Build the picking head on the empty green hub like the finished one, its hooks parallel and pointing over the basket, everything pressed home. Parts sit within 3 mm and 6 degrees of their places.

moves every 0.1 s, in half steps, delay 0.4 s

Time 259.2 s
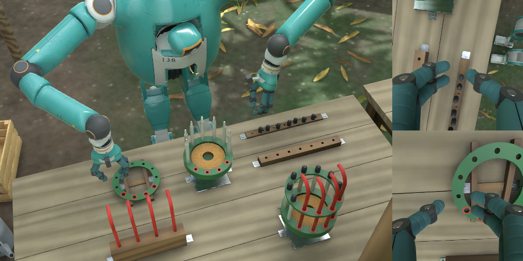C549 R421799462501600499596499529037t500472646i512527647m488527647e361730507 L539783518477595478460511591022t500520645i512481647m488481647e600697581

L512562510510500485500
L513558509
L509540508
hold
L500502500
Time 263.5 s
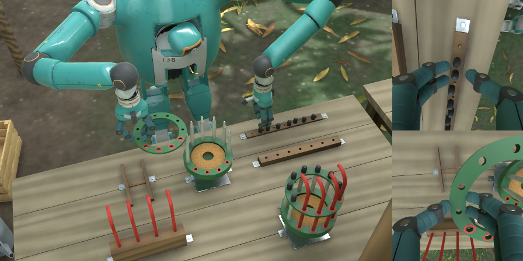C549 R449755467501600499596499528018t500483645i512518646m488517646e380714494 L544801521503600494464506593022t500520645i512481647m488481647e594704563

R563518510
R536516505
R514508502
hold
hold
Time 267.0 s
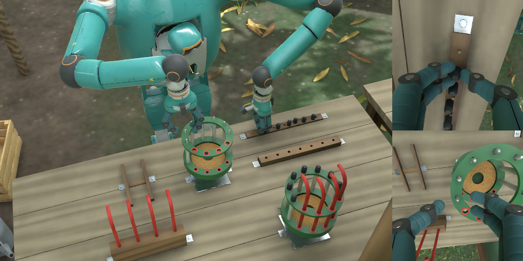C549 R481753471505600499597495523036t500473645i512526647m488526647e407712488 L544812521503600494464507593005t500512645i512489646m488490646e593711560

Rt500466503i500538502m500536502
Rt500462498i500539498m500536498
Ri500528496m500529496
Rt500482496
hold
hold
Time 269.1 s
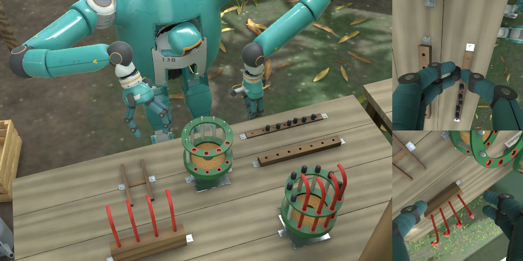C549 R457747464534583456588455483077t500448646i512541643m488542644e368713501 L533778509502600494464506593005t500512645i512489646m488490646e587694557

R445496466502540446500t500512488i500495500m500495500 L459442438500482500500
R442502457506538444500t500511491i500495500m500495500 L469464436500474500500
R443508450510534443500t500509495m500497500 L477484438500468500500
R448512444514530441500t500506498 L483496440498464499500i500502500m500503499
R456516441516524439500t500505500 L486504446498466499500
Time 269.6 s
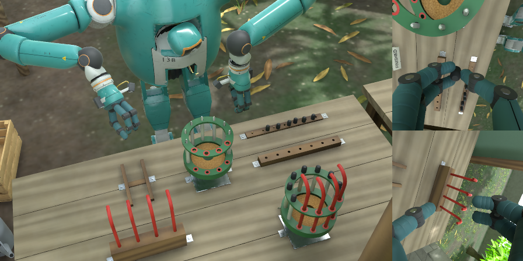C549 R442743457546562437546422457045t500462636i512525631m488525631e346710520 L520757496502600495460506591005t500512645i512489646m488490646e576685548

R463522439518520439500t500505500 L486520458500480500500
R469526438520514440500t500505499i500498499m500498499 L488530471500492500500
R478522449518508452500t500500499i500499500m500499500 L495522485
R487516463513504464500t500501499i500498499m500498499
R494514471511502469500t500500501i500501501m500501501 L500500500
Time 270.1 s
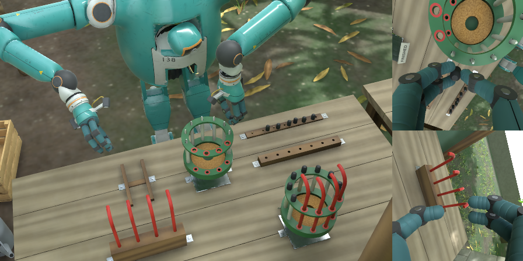C549 R428746443556543429487420442029t500475629i512521631m488521631e339708532 L515754481504600496435506576005t500512645i512489646m488490646e564685538

R494516471511502472500i500501500m500501500
R490514465511504472500
R490516465514502472500
R491522468515500473500
R491520468515498471500
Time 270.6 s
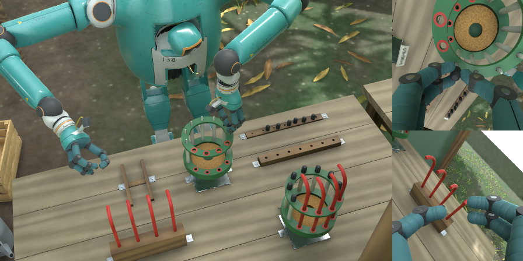C549 R424751432566529431456440433026t500477629i512520630m488520630e340714530 L513758478504600496434506575005t500512645i512489646m488490646e560688535

R490526462520498465500
R488530450528496456500
R489532445531496455500
R491528452527496463500
R493516468519498475500
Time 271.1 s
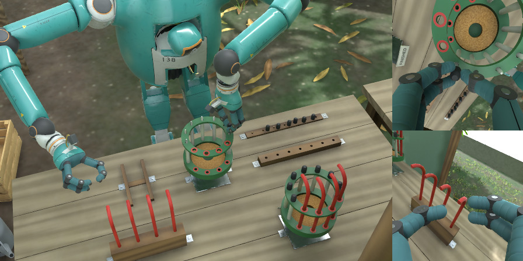C549 R421755423573519434443463427026t500478630i512521630m488521630e345711521 L513758478504600496434506575005t500512645i512489646m488490646e560688535

R496508483
hold
R500500500
hold
L501502498
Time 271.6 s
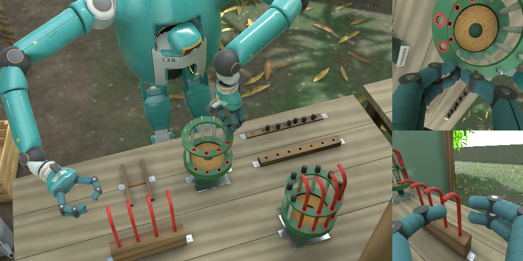C549 R419762412580509440440500420026t500478630i512521630m488521630e355720510 L513758478504600496434506575005t500512645i512489646m488490646e560688535

L500504497499500502500
L500510497
L501514498
L500516500e497502497
hold
hold
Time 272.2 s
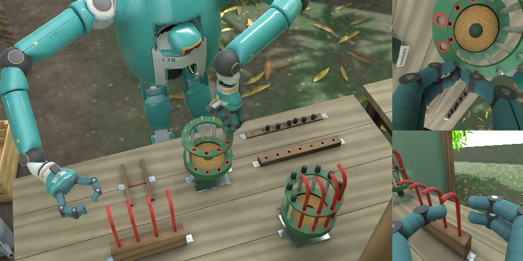C549 R419762411580509440440500420026t500478630i512521630m488521630e356720510 L513758478504600495434506575005t500512645i512489646m488490646e560688535

hold
L500506500
L500510500t500499500i500501500m500501500
L500510500t500501500i500499500m500499500
Lt500502500i500498500m500498500
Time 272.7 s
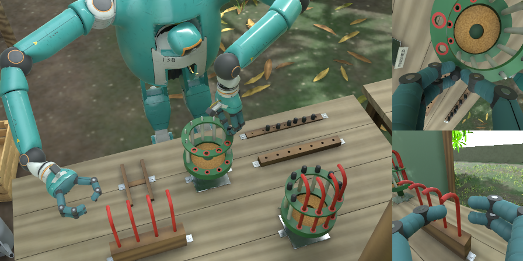C549 R419762411579509440440500420026t500478630i512521630m488521630e356720510 L513761477503600495434506575005t500512645i512489646m488490646e560689535

L500504500t500503500i500496500m500496500
Lt500504500i500495500m500495500
Lt500506500i500495500m500494500
Li500496500m500495500
L500492500
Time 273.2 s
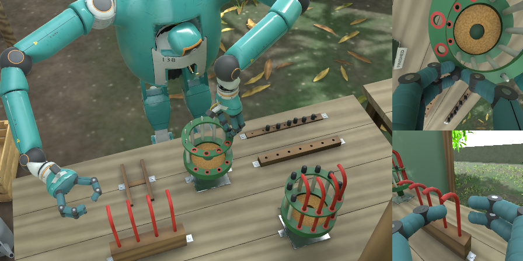C549 R419762411579509440440500420026t500478630i512521630m488521630e356720510 L513762477503600495434506575008t500513645i512487646m488489646e560690535

L502478501m500498500
L505458510i500499500
L509450523
L519468554
L531496580e556476549
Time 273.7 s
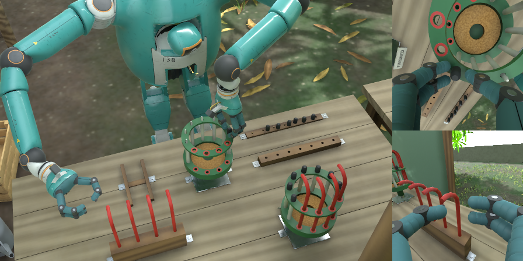C549 R419762411579509440440500420026t500478630i512521630m488521630e356720510 L513761477503600495434506575020t500519645i512482646m488482646e560690535

L541522586502500501500
L548538579
L553552567
L554560557
L556568554501500498500
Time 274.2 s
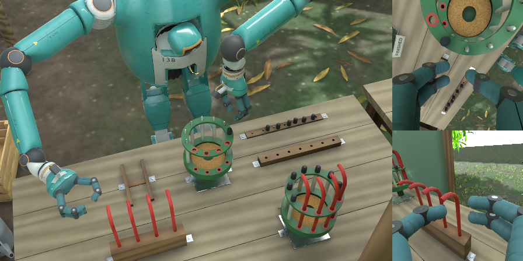C549 R419762411580509440440500420026t500478630i512521630m488521630e356720510 L519755490503600495434506575021t500519645i512481646m488481646e568683542

L556568551e541522541
L556568551
L555566550
L555570550
L553570546
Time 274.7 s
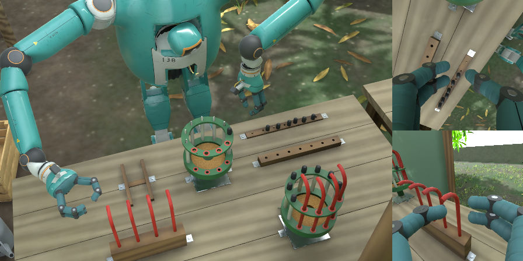C549 R419762411579509440440500420026t500478630i512521630m488521630e356720510 L532768506503600495434506575021t500519645i512481646m488481646e584688555

L544578538
L532582530e512534508
L517570514
L506552505
L502526501
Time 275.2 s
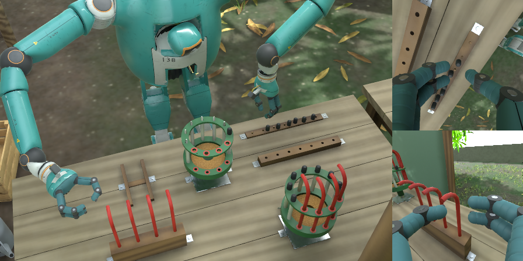C549 R419762411579509440440500420026t500478630i512521630m488521630e356720510 L548789520504600495434506575021t500519645i512481646m488481646e594696567

L500508500
hold
L500500500
L500504500
L500518500498500499500
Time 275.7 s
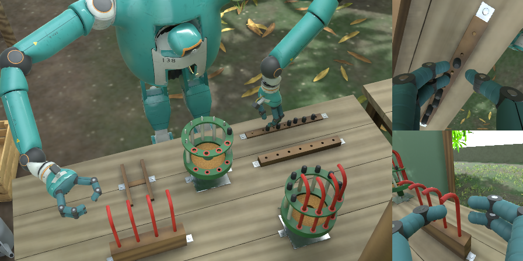C549 R419761411579509440440500420026t500478630i512521630m488521630e356720510 L551803523504600496434506575021t500519645i512481646m488481646e596703566

L498536499t500497500i500504500m500503500
L497542500m500504500
L500538500t500496500i500504500
L500522500t500496500i500505500m500504500
Lm500504500
L500500500i500501500m500501500
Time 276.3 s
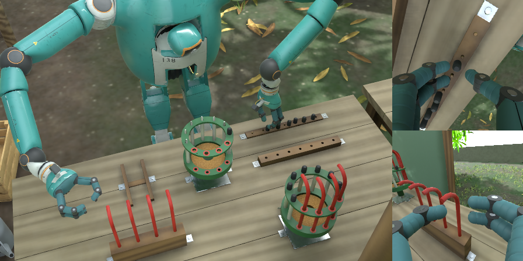C549 R419762411579509440440500420026t500478630i512521630m488521630e356720510 L551807523505600495434507575020t500519645i512481646m488482646e595706565

Lt500498499i500502499m500502499
Lt500498500i500502500m500502500
L500492500i500502500
L500470500t500497499i500503499m500503499
L495444496e499462510
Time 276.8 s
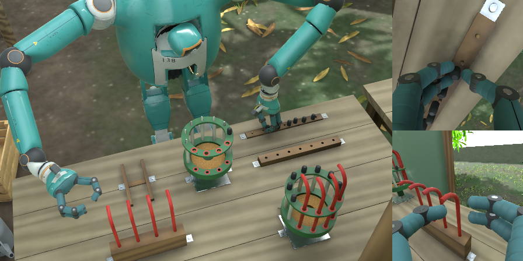C549 R419762411579509440440500420026t500478630i512521630m488521630e356720510 L551812523505600495434507575009t500514645i512487646m488487646e595709563

L485422487t500496499i500504499m500503499
L471410475
L459410462
L448412453
L444414449t500496498m500503499
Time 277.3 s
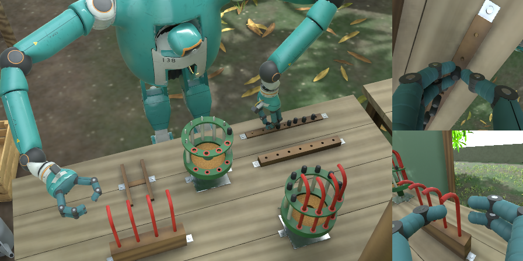C549 R419762411579509440440500420026t500478630i512521630m488521630e356720510 L551806522504600495434507575006t500512644i512489646m488489646e595705565

L444416451e459458459
L445416450
L444416449
L441418449
L438424446
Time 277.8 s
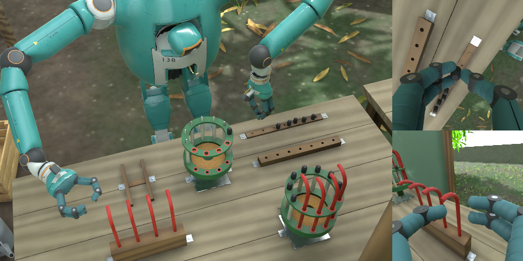C549 R419762411579509440440500420026t500478630i512521630m488521630e356720510 L539782513504600495434507575005t500512645i512490646m488489646e589694560

L431438442
L422454440e424482444
L413474438e415490442
L409488437e410502443
L406496437e405514444
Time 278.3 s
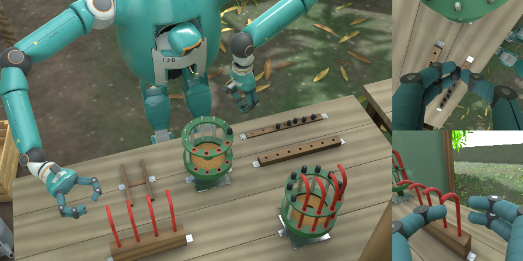C549 R419762411579509440440500420026t500478630i512521630m488521630e356720510 L523760499504600495434506575005t500511644i512490646m488489646e577685549

L406500437e400516450
L406504437
L417508443
L439520457
L466528475
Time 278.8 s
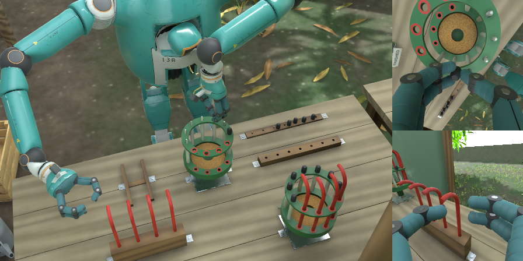C549 R419762411579509440440500420026t500478630i512521630m488521630e356720510 L500753483504600496434506575005t500511644i512490646m488489646e553684534

L486520488
hold
hold
hold
L500502500498500499500
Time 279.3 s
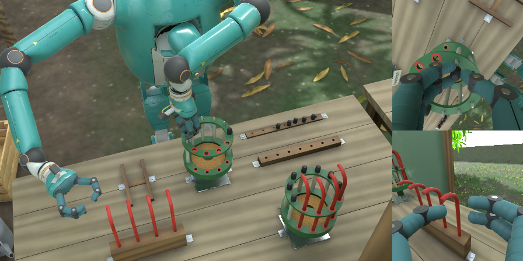C549 R419762411579509440440500420026t500478630i512521630m488521630e356720510 L481757470504600496434506575005t500511644i512490646m488489646e531691525

L502506501
L502512501498500499500
L501516498
L500512500
hold
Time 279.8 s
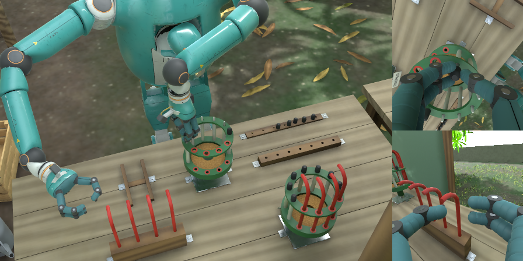C549 R419762411579509440440500420026t500478630i512521630m488521630e356720510 L480758470505600495434507575005t500511644i512490646m488489646e531691525

hold
L500500500
Lt500497499m500502500
L500506500t500499500i500501500m500501500
L500512500t500501500i500499500m500499500
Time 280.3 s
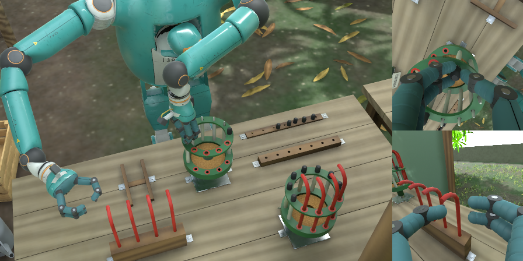C549 R419762411579509440440500420026t500478630i512521630m488521630e356720510 L481760470505600494434508575005t500511644i512490646m488489646e531692525

L500510500t500502500i500498500m500498500
L500504500t500503500i500496500m500496500
L500502500t500504500i500495500m500495500
Lt500506500i500493500m500495500
L500502500i500495500m500496500
L500500500m500497500
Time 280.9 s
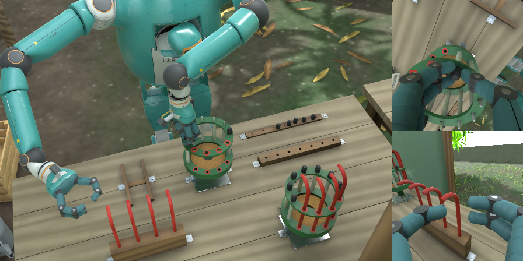C549 R419762411579509440440500420026t500478630i512521630m488521630e356720510 L481762470505600494434508575007t500513645i512488647m488488646e531693525

L500490500t500502501
L502478501
L512460508e512470510
L530450518
L559464536
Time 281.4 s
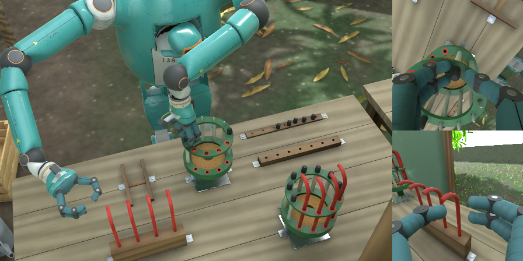C549 R419762411579509440440500420026t500478630i512521630m488521630e356720510 L481763470505600494434508575020t500519645i512482647m488482646e531694525

L583490551
L598502558e605478541
L598502558e600478550
L594504560e594486553
L594510560e592496556
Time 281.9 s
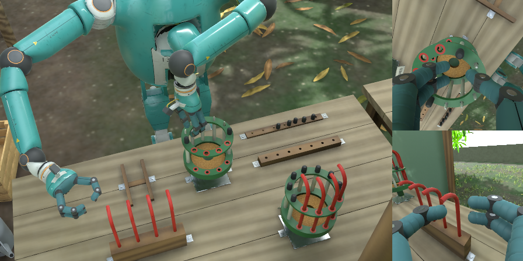C549 R419762411579509440440500420026t500478630i512521630m488521630e356720510 L487753474505600494434508575022t500520646i512481647m488481646e539687528

L592520559e585502558
L588530560e575504560
L581546560
L575556557
L573562556
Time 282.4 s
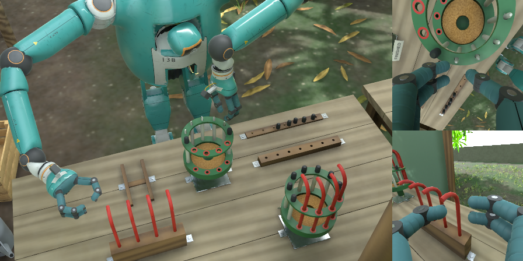C549 R419762411579509440440500420026t500478630i512521630m488521630e356720510 L513755490505600494434508575022t500520646i512481647m488481646e566683541

L573566556
L571566556502500501500
L569566555
L569566555e537522558
L568570553e531520556
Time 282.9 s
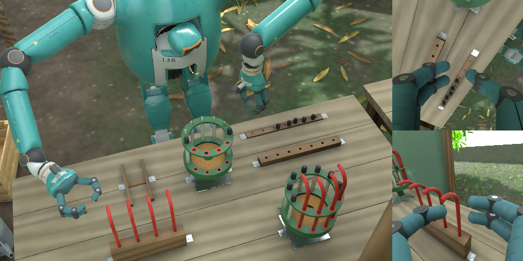C549 R419762411579509440440500420026t500478630i512521630m488521630e356720510 L535767505505600494434508575022t500520646i512481647m488481646e585687557

L560578547
L548582536
L527578521503498500500
L509558508
L500534500500500500500
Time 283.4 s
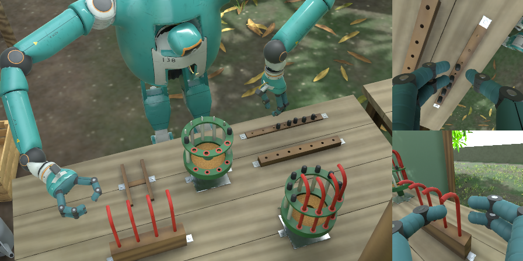C549 R419762411579509440440500420026t500478630i512521630m488521630e356720510 L554786520505600494434507575022t500520646i512481647m488481646e596694573

L500510500
hold
hold
L500520500
L500538500t500495500i500504500m500503500
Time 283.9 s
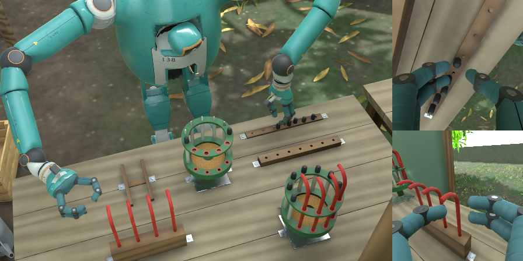C549 R419762411579509440440500420026t500478630i512521630m488521630e356720510 L561803525505600495434506575022t500520646i512481647m488481646e599702574

L499544502i500505500m500504500e496520480
L500538500t500494500i500505500m500504500
L500522500t500495500i500505500m500504500
Li500504500m500504500
Lt500498499i500501500m500501500
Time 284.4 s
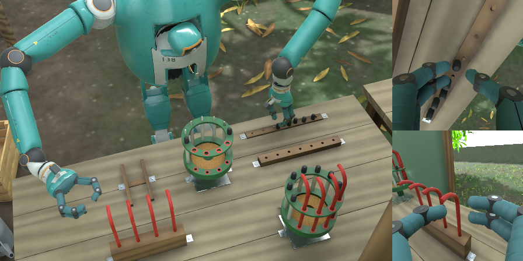C549 R419762411579509440440500420026t500478630i512521630m488521630e356720510 L561807525504600495434507575021t500519646i512482647m488482646e599705573

Lt500495498i500504499m500503499
L500496500t500496499i500503499
L500478500t500497499m500501500
L497456497m500501500
L489434491i500503499
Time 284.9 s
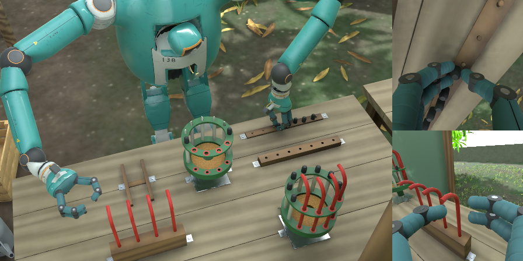C549 R419761411579509440440500420026t500478630i512521630m488521630e356720510 L561812525505600495434507575008t500513646i512488647m488487646e598707571

L476422482
L462420470e485462481
L449424458e476464463
L443428453e471468457
L441430452
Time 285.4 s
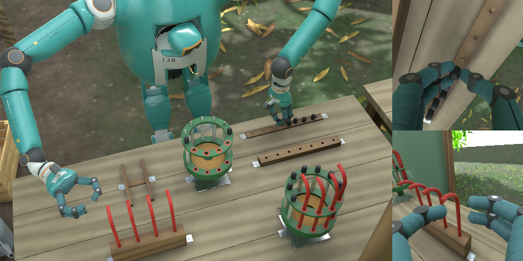C549 R419762411579509440440500420026t500478630i512521630m488521630e356720510 L560803524504600495434507575006t500511645i512488647m488488646e598703573

L440432453
L440430453
L440428453
L440430453
L441432452m500502499e452464458
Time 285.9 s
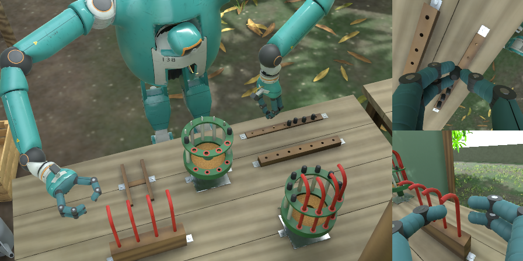C549 R419761411579509440440499420026t500478630i512521630m488521630e356720510 L547783514504600495434507575006t500511645i512488647m488488646e592694565

L441434452500502500500t500497499e449468458
L440440453500510500500e449478458
L440450456500520500500i500504499e452486461
L448470463500528500500e458494466
L460486470500532500500
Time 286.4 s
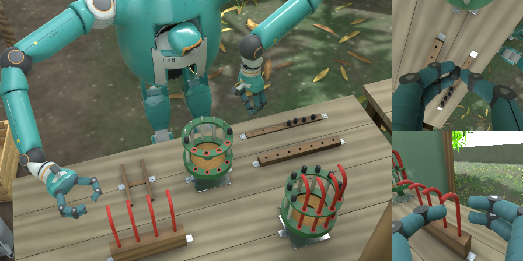C549 R419762411579509440440500420026t500478630i512521630m488521630e356720510 L530764501504600495434506575006t500511645i512488647m488488646e581686553

L470498477499534502500
L473508482499532502500
L476520485498520499500
L479528484498508499500
L488522490
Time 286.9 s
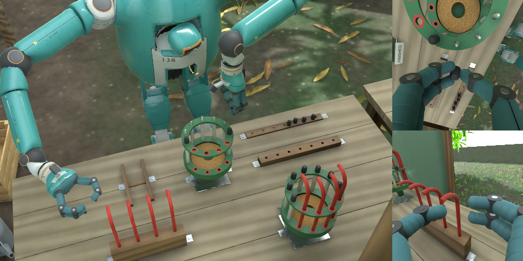C549 R419761411579509440440500420026t500478630i512521630m488521630e356720510 L516753491504600495449506586005t500511645i512488647m488489646e569683543

hold
hold
hold
L500502500
L500506500t500496499
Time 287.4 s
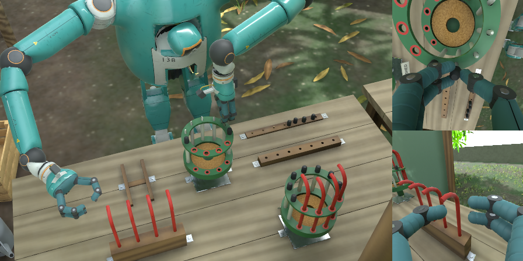C549 R419762411579509440440500420026t500478630i512521630m488521630e356720510 L510757487503600494464507593005t500511645i512488647m488489646e564686538

L502512501
L502516501i500504498
L500512500
hold
Lt500497499
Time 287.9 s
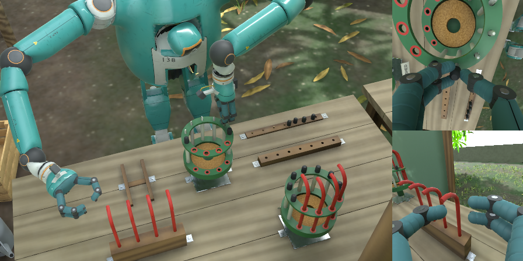C549 R419762411579509440440500420026t500478630i512521630m488521630e356720510 L510758487503600494464507593005t500511645i512488647m488489646e564687538

hold
Li500503499
L500506500t500499500i500501500m500501500
L500510500t500501500i500499500m500499500
L500510500t500502500i500498500m500498500
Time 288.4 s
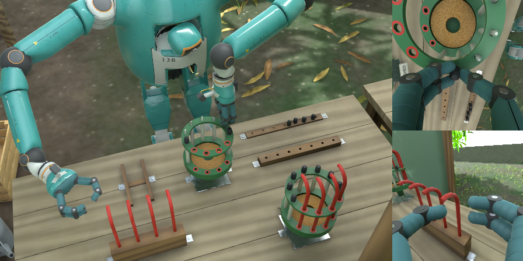C549 R419762411579509440440500420026t500478630i512521630m488521630e356720510 L510760487503600494463507593005t500511645i512489646m488489646e565688538

Lt500503500i500496500m500496500
L500502500t500504500i500495500m500495500
L500502500t500507500i500495500m500494501
Li500496500m500496501
hold
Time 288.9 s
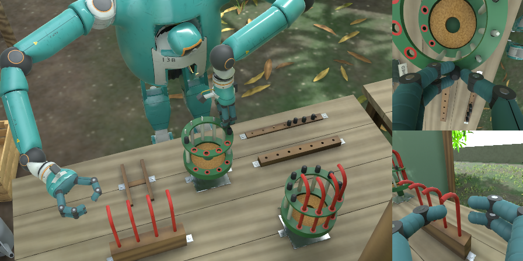C549 R419762411579509440440500420026t500478630i512521630m488521630e356720510 L510762487503600494463507593007t500512646i512487647m488488646e565689538

L500492500t500502500
L502478501m500499500
L513460509e511474518
L530454518
L558476534
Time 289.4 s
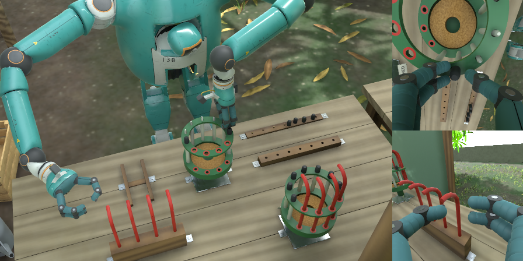C549 R419762411579509440440500420026t500478630i512521630m488521630e356720510 L510762487503600494463507593020t500519646i512481647m488482647e565689538

L580510548
L589538556502500501500
L583548557e567516563
L579554555e558514564
L578558557
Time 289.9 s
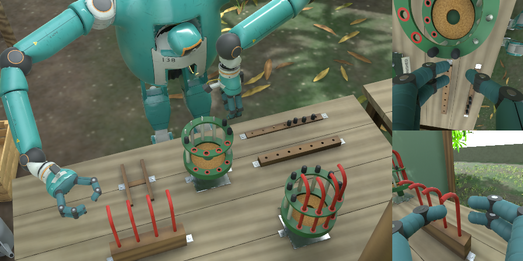C549 R419762411579509440440500420026t500478630i512521630m488521630e356720510 L517754491503600493464507593022t500520646i512481647m488481647e571684544

L578560557
L578558557
L576558556
L576558556
L576558556
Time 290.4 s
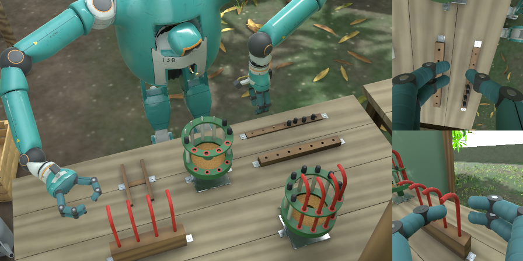C549 R419761411579509440440500420026t500478630i512521630m488521630e356720510 L539767506502600494463507593022t500520646i512481647m488481647e588689561

L575560554
L566572549e516516548
L552580537
L530572521
L511558509
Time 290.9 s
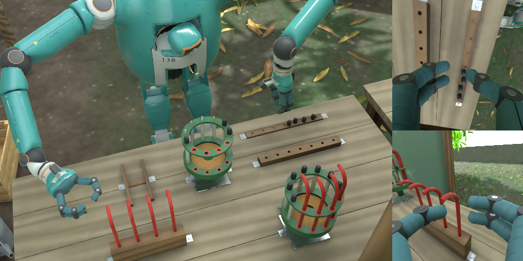C549 R419762411579509440440500420026t500478630i512521630m488521630e356720510 L560783520502600494463507593022t500520646i512481647m488481647e599696580

L502532501
L500510500
hold
hold
L498520499
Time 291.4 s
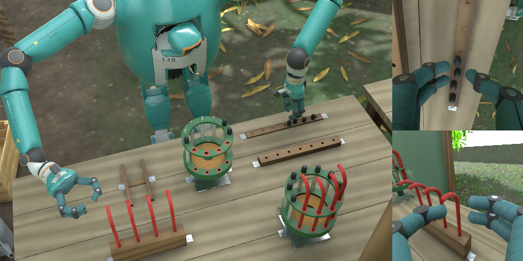C549 R419762411579509440440500420026t500478630i512521630m488521630e356720510 L572802529502600494463506593022t500520646i512481647m488481647e602702586

L497538497t500495500i500504500m500504500
L497544497t500494500i500505500m500505500
L498538499t500494500i500505500m500505500
L500522500t500495500i500505500m500505500
Lt500497499i500502499m500502499
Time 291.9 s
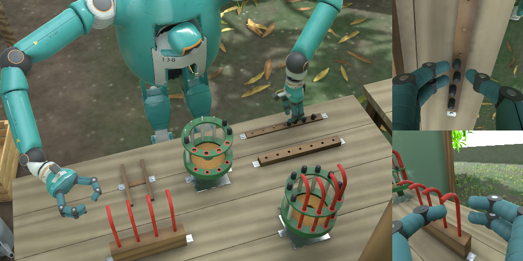C549 R419762411579509440440500420026t500478630i512521630m488521630e356720510 L571806529502600494463506593022t500520646i512481647m488481647e602703584

Lt500494498i500504499m500504499
Lt500498500i500501500m500501500
L500496500t500497499i500503499m500502499
L500476500
L497452497t500497499i500504499m500503499
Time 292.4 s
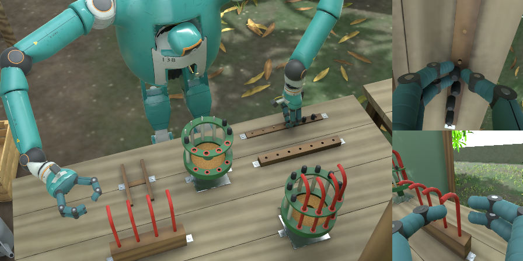C549 R419762411579509440440500420026t500478630i512521630m488521630e356720510 L571812528502600494463506593008t500513646i512487646m488487646e602707581

L486432488m500502500e496464507
L470422479t500497499
L452422466
L439430455t500496498m500503499
L433434449
